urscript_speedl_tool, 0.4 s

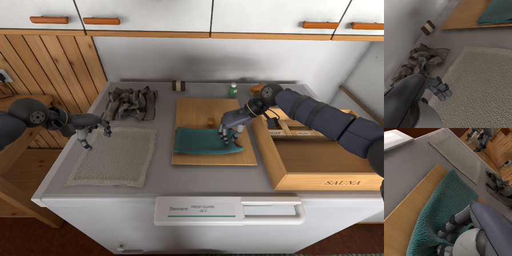R 151 506 452, 0 100 0, -100 0 0, 8, tips 14 32 125, 25 54 126, 7 56 126, -10 40 66, -21 39 59. L -324 477 412, 0 100 0, -50 0 -87, 59, tips 15 -10 125, 24 -84 125, 6 -84 125, -10 -40 66, -21 -39 60. Base. Head 0 45. Camera 541, 1 71 71, 100 -2 0

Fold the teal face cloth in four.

speedl(in_tool([0.000, -0.001, 0.000, 0.00, 0.00, 0.00]), a=5) # right
rq_move(255) # right
set_thumb([0.017, 0.103, -0.065]) # right
set_index([-0.014, -0.050, -0.029]) # right
set_middle([-0.004, -0.046, -0.034]) # right
set_ring([0.002, 0.000, -0.009]) # right
set_little([0.002, 0.000, -0.008]) # right
speedl(in_tool([0.000, 0.000, 0.000, 0.00, 0.00, 0.00]), a=5) # left
rq_move(99) # left
set_thumb([0.000, 0.000, 0.000]) # left
set_index([0.000, 0.000, 0.000]) # left
set_middle([0.000, 0.000, 0.000]) # left
set_ring([0.000, 0.000, 0.000]) # left
set_little([0.000, 0.000, 0.000]) # left
set_base([0.000, 0.000, 0.000])
set_head([0.00, 0.00])
